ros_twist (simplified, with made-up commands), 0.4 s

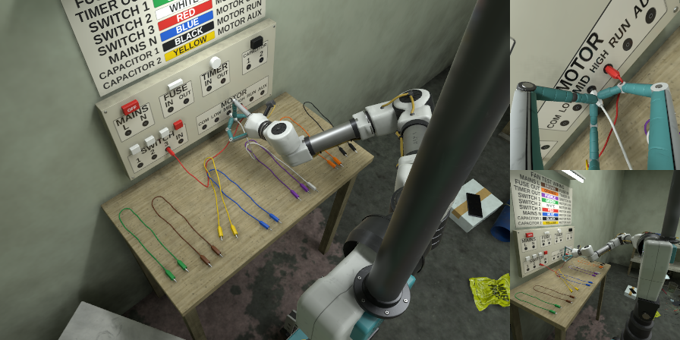R 740 -275 100, 92 -4 -39, -40 -13 -91, 4, tips 0 -1 162, 10 6 168, -12 5 168. Base. Camera -17 295 1036, 44 -41 -80, -66 -75 1

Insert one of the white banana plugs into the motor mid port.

twist: {linear: {x: 0.018, y: 0.001, z: 0.000}, angular: {x: 0.00, y: 0.00, z: 0.00}}
gripper: {position: 0.000}
thumb: {thumb_x: 0.000, thumb_y: 0.000, thumb_z: 0.000}
index: {index_x: 0.000, index_y: 0.000, index_z: 0.000}
middle: {middle_x: 0.000, middle_y: 0.000, middle_z: 0.000}
cmd_vel: {linear: {x: 0.000, y: 0.000}, angular: {z: 0.000}}
